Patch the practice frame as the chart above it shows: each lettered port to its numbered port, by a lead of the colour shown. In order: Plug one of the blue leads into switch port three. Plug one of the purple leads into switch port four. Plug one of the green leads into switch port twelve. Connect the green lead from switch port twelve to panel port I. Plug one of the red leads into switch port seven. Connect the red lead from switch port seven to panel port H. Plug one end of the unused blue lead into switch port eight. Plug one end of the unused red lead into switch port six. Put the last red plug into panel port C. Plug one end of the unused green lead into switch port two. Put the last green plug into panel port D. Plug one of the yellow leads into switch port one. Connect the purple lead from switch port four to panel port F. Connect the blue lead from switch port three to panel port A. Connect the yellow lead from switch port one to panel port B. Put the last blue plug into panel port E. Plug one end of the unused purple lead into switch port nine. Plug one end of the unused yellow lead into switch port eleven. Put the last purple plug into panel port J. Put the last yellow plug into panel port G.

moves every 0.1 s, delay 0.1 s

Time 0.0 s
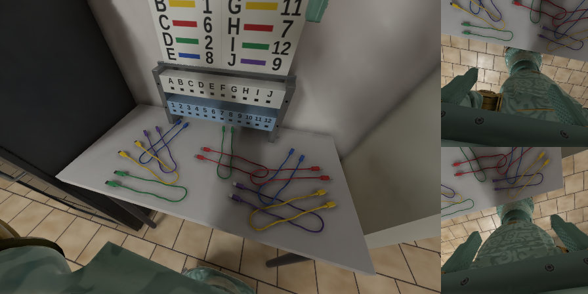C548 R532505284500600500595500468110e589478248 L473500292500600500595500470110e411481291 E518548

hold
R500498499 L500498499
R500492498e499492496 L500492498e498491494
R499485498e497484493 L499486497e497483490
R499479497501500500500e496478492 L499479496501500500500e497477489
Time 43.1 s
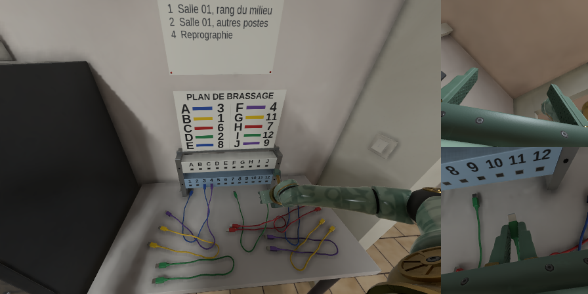C532 R555639367491580559599501514013e616567297 L404537232515401507577507436110e435616174 E475532

R524502539500508499500
R512505534500506499500
R504505524
R500502512501501500500
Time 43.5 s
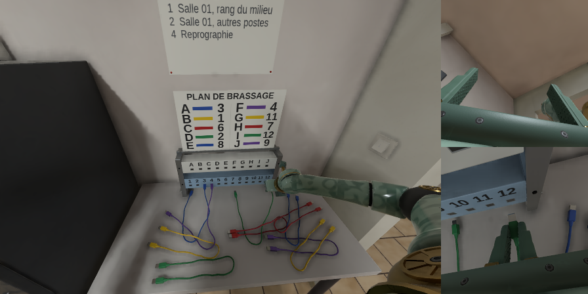C532 R562641381496580559600500506013e612570300 L404537232515401507577507436110e435616173 E475532

R500500504
hold
hold
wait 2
R500499501
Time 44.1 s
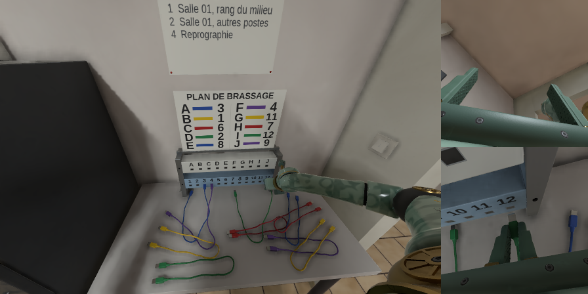C532 R562641382496580560600500506013e612571300 L404537232515401507577507436110e435616173 E475532

R500499504
R500499505499500500500
R500500505
R500500504
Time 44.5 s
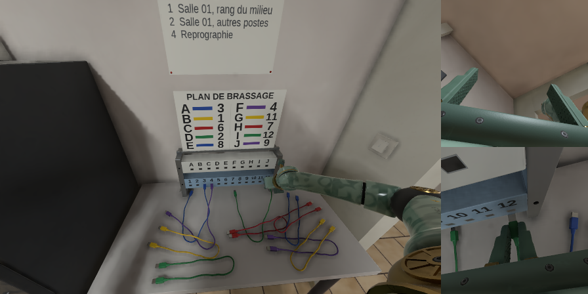C532 R562641384496580559600500506013e611572301 L404537232515401507577507436110e435616173 E475532

R500499504
R500499505
R500499505
R499499506
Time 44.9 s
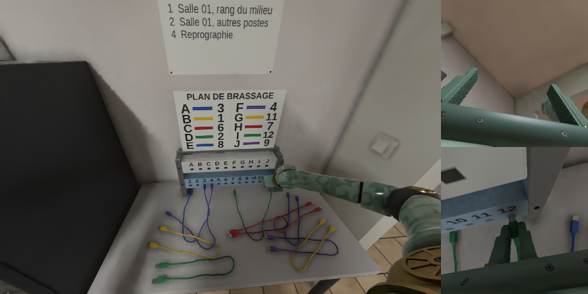C532 R562641386496581559600500506013e610572302 L404537232515401507577507436110e435616173 E475532

R500499506
R500499505
hold
hold
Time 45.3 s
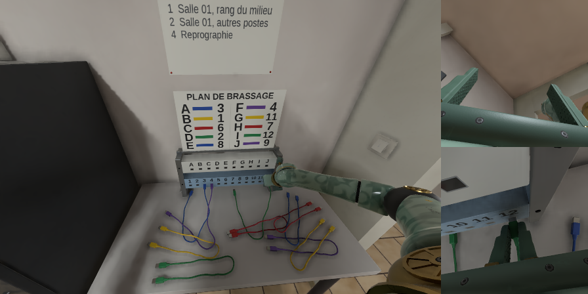C532 R562641387496581559600500506013e609573303 L404537232515401507577507436110e435616174 E475532

hold
R500499503
R500499504
R500499506
R500499508
R500499509
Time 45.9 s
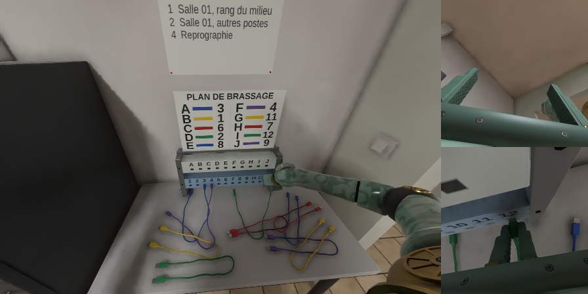C532 R562641388496581558600500506013e609573303 L404537232515401507577507436110e435616174 E475532

R500499510
R500499510
R500499510
R500499510
